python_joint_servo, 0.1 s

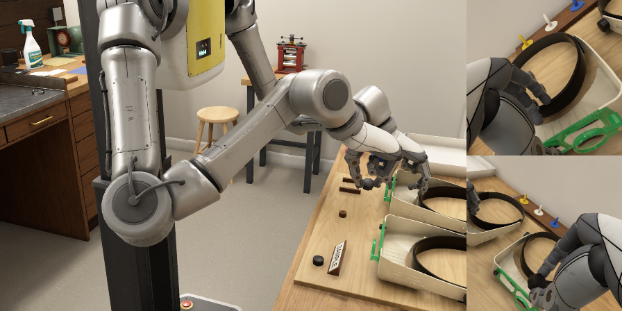R joints 17 41 -24 134 41 -80 39, 531 -183 1065, -5 24 -97, 94 34 4, 8, tips 16 34 134, 17 66 136, 7 49 67, -11 46 60. L joints 17 13 -34 104 -4 -79 41, 602 119 917, 2 0 -100, -100 0 -2, 47, tips 13 -16 134, 26 -91 135, 6 -67 130, -12 -47 60. Torso joints 881. Base. Camera 571 -1009 1466, -33 85 -40, 93 36 0
right.servo_j([0.302, 0.722, -0.418, 2.333, 0.711, -1.398, 0.674])
right.gripper.move(0.008)
right.move_thumb(0.016, 0.034, 0.134)
right.move_index(0.017, 0.066, 0.136)
right.move_middle(0.007, 0.049, 0.067)
right.move_ring(-0.011, 0.046, 0.060)
left.servo_j([0.293, 0.223, -0.592, 1.807, -0.073, -1.386, 0.717])
left.gripper.move(0.047)
left.move_thumb(0.013, -0.016, 0.134)
left.move_index(0.026, -0.091, 0.135)
left.move_middle(0.006, -0.067, 0.130)
left.move_ring(-0.012, -0.047, 0.060)
torso.move(0.881)
base.move(0.000, 0.000, 0.000)

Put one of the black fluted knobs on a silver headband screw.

right.servo_j([0.300, 0.724, -0.416, 2.339, 0.710, -1.401, 0.676])
right.gripper.move(0.000)
right.move_thumb(0.016, 0.049, 0.129)
right.move_index(0.019, 0.051, 0.131)
left.servo_j([0.309, 0.229, -0.593, 1.818, -0.050, -1.425, 0.715])
left.gripper.move(0.048)
left.move_index(0.026, -0.092, 0.135)
left.move_middle(0.006, -0.068, 0.130)
